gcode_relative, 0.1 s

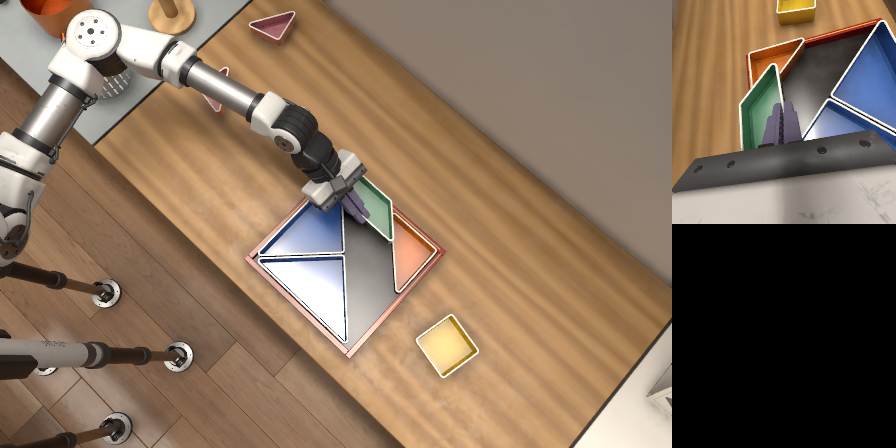R 681 -434 87, -4 -72 -70, -100 6 -1, 3. Base. Camera 444 -572 1149, 18 15 -97, 64 -77 0

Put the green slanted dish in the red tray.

G91 G1 X-0.8 Y0.5 Z-1.7 A-0.4 B-0.2 C0.0 S0.0
